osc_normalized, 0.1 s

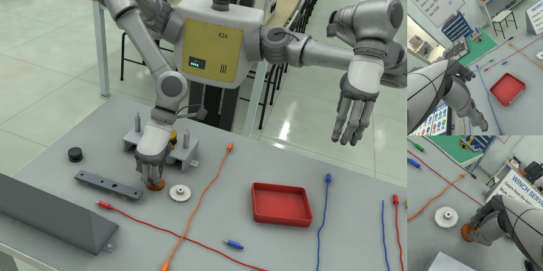R 714 25 27, 0 0 -100, 100 -9 0, 6, tips 16 37 135, 26 59 136, 7 59 136, -11 46 64. L 601 413 245, 0 0 -100, -100 0 0, 104, tips 9 10 133, 25 -112 135, 6 -113 135, -11 -113 131. Camera 1286 244 648, -78 -15 -61, -27 96 11

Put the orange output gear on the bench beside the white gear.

[-0.001, -0.002, 0.053, 0.000, 0.000, 0.000, 0.83, -0.001, -0.014, 0.002, 0.000, 0.010, 0.000, 0.000, 0.014, 0.001, 0.000, 0.000, 0.000, 0.000, 0.000, 0.000, 0.000, 0.000, 0.000, -1.00, 0.000, 0.000, 0.000, 0.000, 0.000, 0.000, 0.000, 0.000, 0.000, 0.000, 0.000, 0.000]
